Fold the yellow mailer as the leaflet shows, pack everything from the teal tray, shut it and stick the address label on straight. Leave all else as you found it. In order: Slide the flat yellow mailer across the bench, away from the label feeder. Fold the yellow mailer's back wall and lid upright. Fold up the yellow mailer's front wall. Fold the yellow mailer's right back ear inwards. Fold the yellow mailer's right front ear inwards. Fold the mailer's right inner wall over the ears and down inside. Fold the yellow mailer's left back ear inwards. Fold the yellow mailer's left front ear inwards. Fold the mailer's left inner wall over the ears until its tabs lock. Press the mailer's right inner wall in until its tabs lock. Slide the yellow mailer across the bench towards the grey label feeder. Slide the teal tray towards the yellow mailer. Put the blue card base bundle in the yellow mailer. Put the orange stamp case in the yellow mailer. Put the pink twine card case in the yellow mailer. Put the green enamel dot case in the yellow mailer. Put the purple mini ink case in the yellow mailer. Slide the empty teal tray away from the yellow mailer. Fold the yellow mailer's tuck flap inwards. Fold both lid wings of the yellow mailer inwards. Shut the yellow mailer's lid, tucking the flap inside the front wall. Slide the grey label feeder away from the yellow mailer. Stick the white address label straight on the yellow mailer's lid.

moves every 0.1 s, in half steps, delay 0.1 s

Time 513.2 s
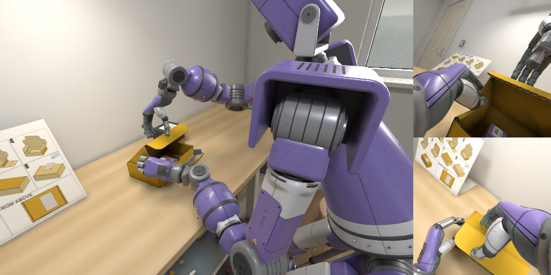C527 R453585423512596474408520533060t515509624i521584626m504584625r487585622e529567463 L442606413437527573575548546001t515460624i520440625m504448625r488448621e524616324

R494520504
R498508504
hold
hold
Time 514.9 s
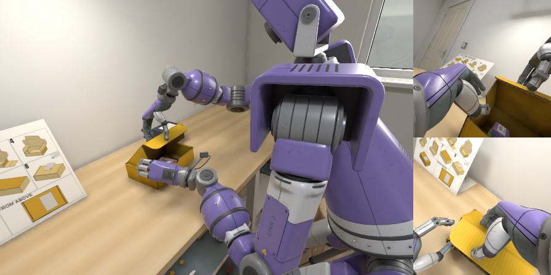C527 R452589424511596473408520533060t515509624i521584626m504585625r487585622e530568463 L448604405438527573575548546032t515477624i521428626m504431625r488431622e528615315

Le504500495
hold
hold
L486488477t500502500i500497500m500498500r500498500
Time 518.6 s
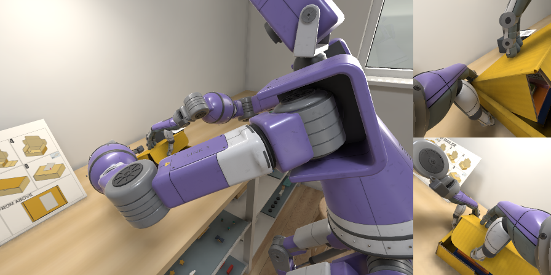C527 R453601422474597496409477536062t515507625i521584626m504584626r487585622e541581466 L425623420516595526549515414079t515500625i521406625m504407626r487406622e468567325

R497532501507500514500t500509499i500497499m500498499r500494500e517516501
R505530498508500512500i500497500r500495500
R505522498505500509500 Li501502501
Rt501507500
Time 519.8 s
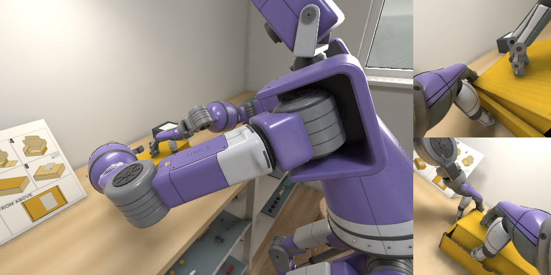C527 R456609420474596495409477535062t515508624i521583626m504587625r487583622e544585465 L426623420516595526549515414077t515500625i522410626m504407626r487406622e468567325

R514512493495500491500r500499500 Li499497500
R511512494497500492500
R506514496m500497500
R503514497498500495500
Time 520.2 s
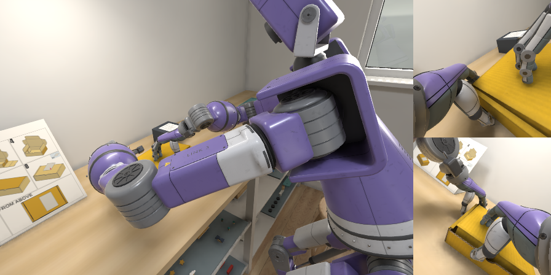C527 R458611419481598492408485536065t515506624i521584626m503589625r487583622e544586465 L426623420516595526549515414078t515500625i521407626m504407626r487406622e468567325

Rm500496500
hold
R500502500m500495500
R500498500
R502496501
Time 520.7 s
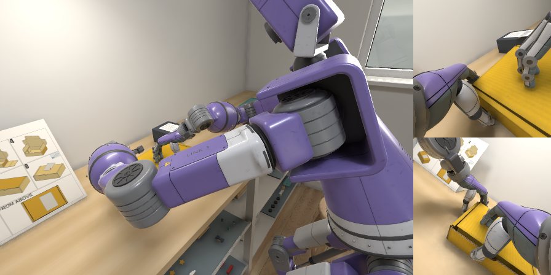C527 R459612418482598491408486536065t515506624i521584626m503588625r487583622e544586465 L425623420516595526549516414078t515500625i521407626m504407626r487406622e468567325

R500494500
R500492500i500502500m500501500r500503500
R500492500t500501500r500504500
R500494500m500502500
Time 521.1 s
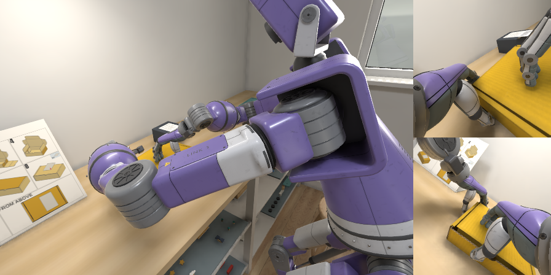C527 R459611418482598491408487536063t515506624i521585626m503584625r487583622e544586465 L425623420516595526549515414078t515500625i521407626m504407626r487406622e468567325

hold
hold
hold
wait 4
R499476502t500506500i500496499m501495500r500495500e491484505
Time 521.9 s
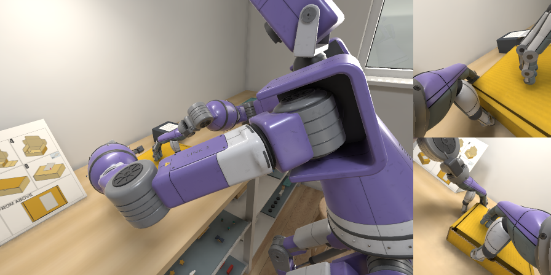C527 R459610418482598491408487536064t515507624i521586626m503586625r487586622e544585465 L425623420516595526549515414078t515500625i521407626m504407626r487406622e468567325

R496454509502500501500e485474509
R485458535507500499500i500495500m500495500r500495500e489468517
R476480562512498497500t500506500m500499500
R469494578517498496500t501516499i500491500m500496500
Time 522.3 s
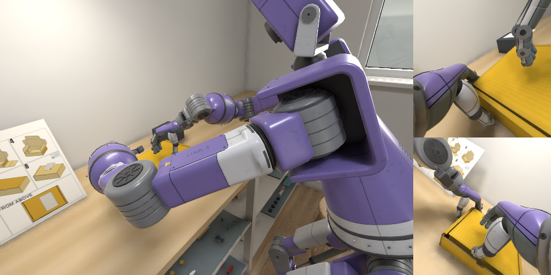C527 R457603423483598494408486536054t515512624i521582625m504581625r487581622e542581467 L426622420516595526549516414078t515500625i521407626m504407626r487406622e468567325

R467500582519498497500t500503500i500498500m500499500
R468500580519496497500t499496500i500501500
R469502583517496496500
R469502583517498496500m500501500
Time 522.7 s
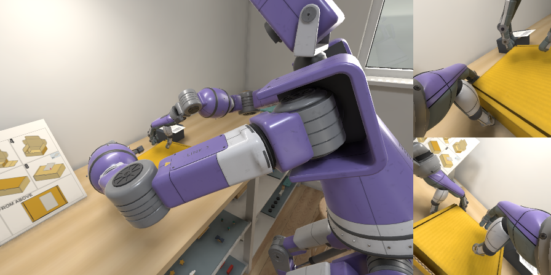C527 R450603443486599508406484531049t515515624i521579625m504580625r487581622e542575472 L425623420516595526549516414078t515500625i521407626m504407626r487406622e468567325

R469502584519498497500t500498500e496474514
R467502582519498497500e495472511
R467502584519498497500
R467502582519498497500
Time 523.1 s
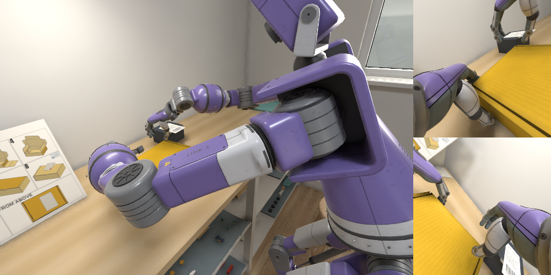C527 R444603459489598519405484528052t515514624i521580625m504580625r487581622e541571474 L425622420516595526549516414078t515500625i521407626m504407626r487406622e468567325

R468502580519496497500
R467502582519496497500
R472502577516498498500
R482502547512500498500
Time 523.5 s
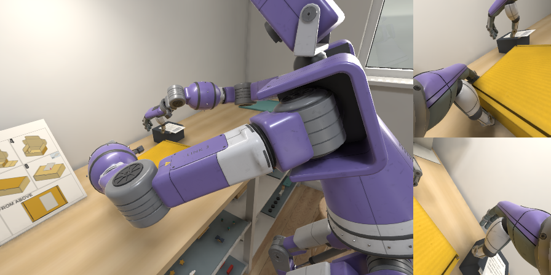C527 R437604478491594532404483523052t515513624i521580625m504580625r487581622e538566473 L425623420516595526549515414078t515500625i521407626m504407626r487406622e468567325

R494500515504500500500
hold
hold
R500528500
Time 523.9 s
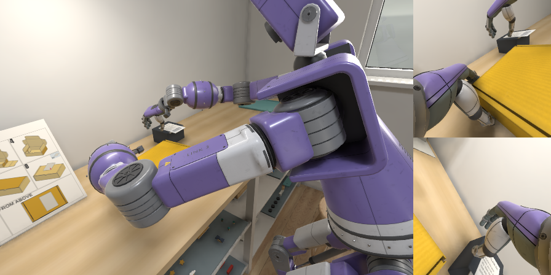C527 R436603480491594534404483523052t515513624i521580625m504580625r487581622e537565473 L425622420516595526549516414078t515500625i521407626m504407626r487406622e468567325

R500554500
R500564500
R501554503
R503546503e503514497
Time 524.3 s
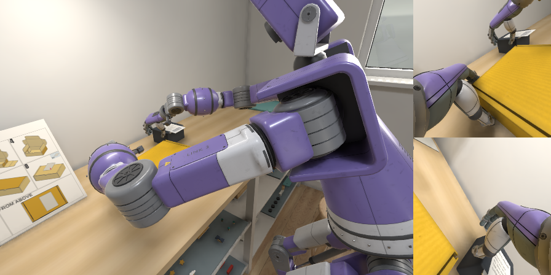C527 R436613481491594534404483523052t515513624i521580625m504580625r487581622e538569471 L425623420516595526549515414078t515500625i521407626m504407626r487406622e468567325

R505534504
R507520509
R510510513
R515504517500498500500
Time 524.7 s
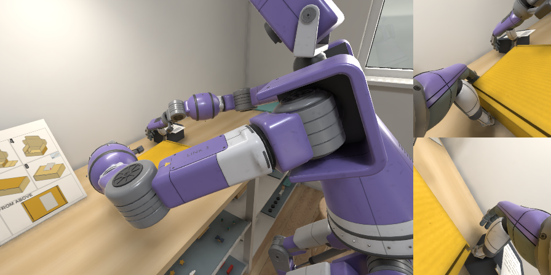C527 R437620482491594534404483523052t515513624i521580625m504580625r487581622e539572471 L425623420516595526549515414078t515500625i521407626m504407626r487406622e468567325

R518502519500496500500
R523502523500496500500
R531502530500496500500t496496500
R539504541501496498500t493494500
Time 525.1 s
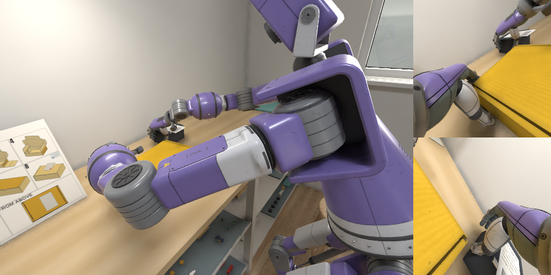C527 R439620483489594533404482520047t520519624i521580625m504580625r489583622e542572473 L425623419516595526549516414078t515500625i521407626m504407626r487406622e468567325

R545504547503496499500t491492500
R548504555503496499500t490491500r498496499
R548504555501496498500t490491500r498495499
R550502556501496498500t490491499r497494499
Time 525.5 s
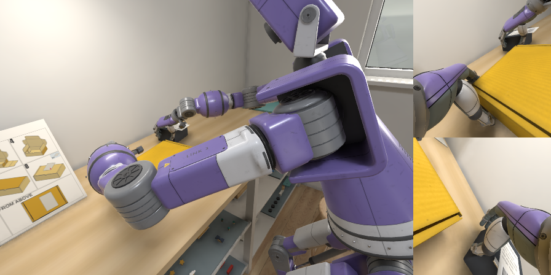C527 R447620490487594533403482513049t519516625i521580625m504581625r491585621e552572480 L425623420516595526549516414078t515500625i521407626m504407626r487406622e468567325

R550502556501496498500t489491499r496493500
R550504556501498498500t488491499r495492500e547484528
R547504553501498498500r496491500
R541502548501498498500t491494499r496490500
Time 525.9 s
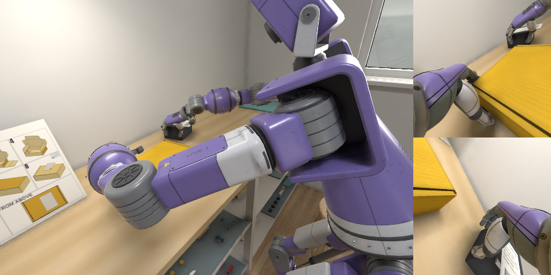C527 R454620496486594532402482509053t514512624i521580625m504581625r490585621e558571484 L425622420516595526549516414078t515500625i521407626m504407626r487406622e468567325

R538502544501500498500
R534502543503502499500t492495499r495489499
R531502539503502499500t493496499r495488499
R523502534t497499500i500499500r495493500
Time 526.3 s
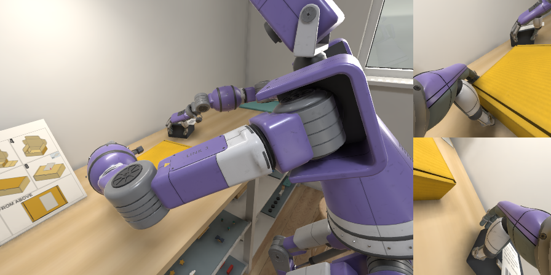C527 R459620500484594531402482504055t513511624i521580625m504581625r490585622e565569487 L425623420516595526549516414078t515500625i521407626m504407626r487406622e468567325

R513502525t502508500i500496500m500498500r498495500
R505500513t503514499i500493499m500496499r498496500
R499492502t503517498i500492499m500496499
R495470491t502497500i500504500m500502500r498495500
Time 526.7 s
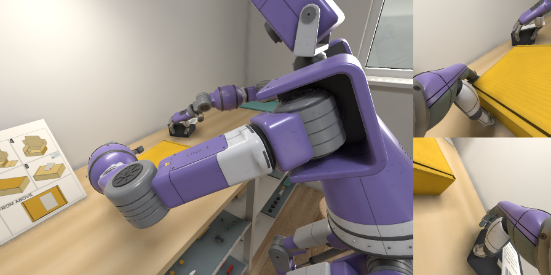C527 R461620501485594532402482504042t514520624i521575625m504578625r489586622e566568488 L425623420516595526549516414078t515500625i521407626m504407626r487406622e468567325

R491444485t501491501m500503501r498494500
R492420483r499496500
R493416486r500499500
R496446494
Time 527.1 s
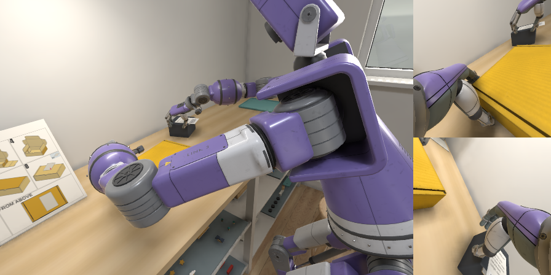C527 R459607498485593532402482506051t515514624i521580625m504580625r487580622e565565489 L426622420516595526549516414078t515500625i521407626m504407626r487406622e468567325

R499480497r500501500
hold
hold
R502478501t500503500i500497500m500497500r500497500e502484505 L483484489503492499500
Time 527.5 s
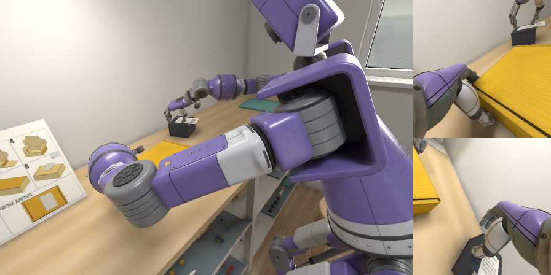C527 R459602497485594532402483506052t515514624i521580625m504580625r487580622e564563489 L425623420516595526549515414078t515500625i521407626m504407626r487406622e468567325

R506456502500500504500t500509500i500492500m500492500r500491500 L466464477508480497500
R527446509500504520500t500504500i500498500m500499500r500495500 L460436470516466494500
R551452517502508536500t501518497i500491499m500495499r500495500 L469420470524456490500e499464441
R570466523504510547500t500502500i500497500m500496500r500497500 L504414480526460489500
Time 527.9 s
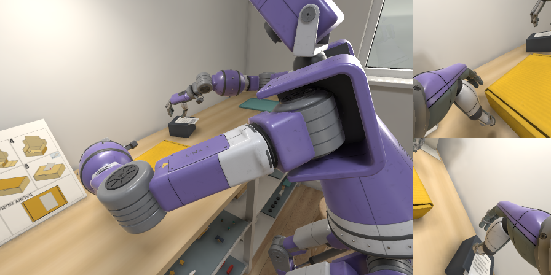C527 R464593499474591534405470509039t515521624i521575625m504576625r487574622e574560492 L418611415513591539567521429078t515500625i521407626m504407626r487406622e468562317

R577482524506510553500t500502500i500496500r500496500 L544422493526472489500
R575504523506510553500t499497501i500498500m500496500 L568442505524486490500
R569522521505510550500t501513497i500492498m500497499 L572462509518496493500
R564540518505508545500t500500501i500498500m500498500 L573472512514502493500
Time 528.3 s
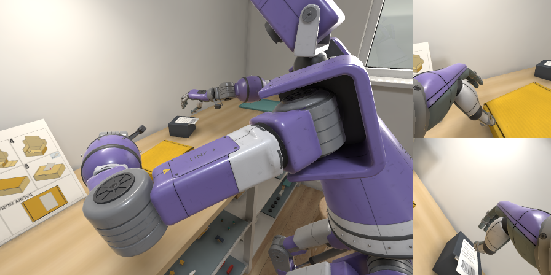C527 R478591504446574540423437513028t515526624i521569625m504570625r487570622e597566491 L430598415512583555577527442078t515500625i521407626m504407626r487406622e471560306

R560552517505506544500t501511498i500494499m500496499e572564459 L577474513514504493500
R553556514504506541500t499493502i500503502m500500501e557584444 L561480511511504494500
R547556513504506536500i500503501e543598429 L528492505
R544558514503508529500i500504501e533604416
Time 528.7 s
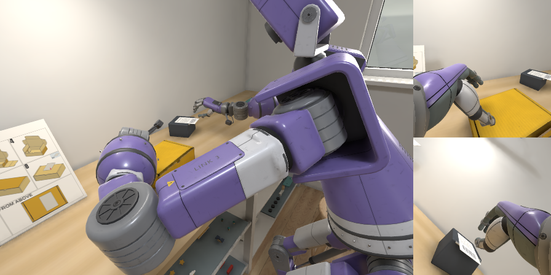C527 R487599507431557544443419514023t515530624i521567625m504568625r487570622e608577484 L442593417516578560577529443078t515500625i521407626m504407626r487406622e473562302

R530542511502506516500e518570436
Rt500499500e506530470
L500500500
R500504500500500500500
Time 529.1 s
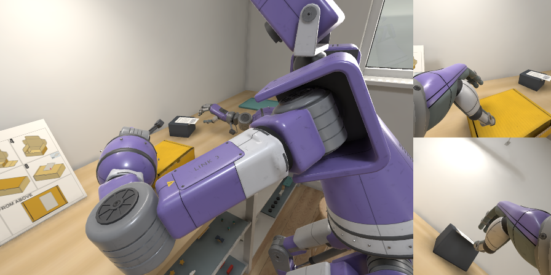C527 R492605509426549547452414514030t515524625i521569626m504569625r487570622e612591473 L442593418516578560577529443078t515500625i521407626m504407626r487406622e473562302

hold
hold
R500500500 L500498500
R498486499e497522471 L500486500e507510503
